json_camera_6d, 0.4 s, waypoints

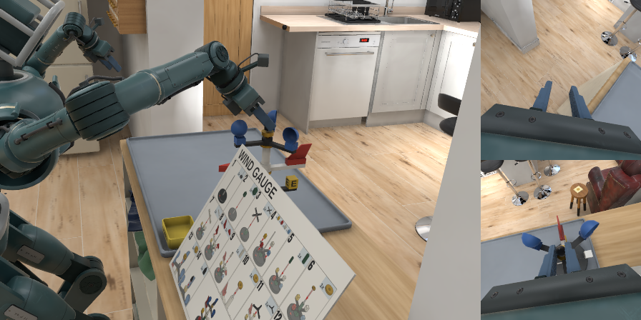R 64 -86 1099, 60 61 51, 32 40 -86, 17. L -440 -323 1638, 37 47 80, 80 28 -53, 35. Base. Camera 1450, 4 -91 -41
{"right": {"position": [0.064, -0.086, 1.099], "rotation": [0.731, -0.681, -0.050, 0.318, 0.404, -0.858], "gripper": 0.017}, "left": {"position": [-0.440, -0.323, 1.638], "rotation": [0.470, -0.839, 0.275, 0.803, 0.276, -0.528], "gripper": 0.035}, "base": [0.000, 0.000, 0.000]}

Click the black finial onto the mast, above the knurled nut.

{"right": {"position": [0.064, -0.086, 1.099], "rotation": [0.727, -0.685, -0.049, 0.323, 0.403, -0.856], "gripper": 0.030}, "left": {"position": [-0.440, -0.323, 1.638], "rotation": [0.470, -0.839, 0.275, 0.803, 0.276, -0.528], "gripper": 0.035}, "base": [0.000, 0.000, 0.000]}
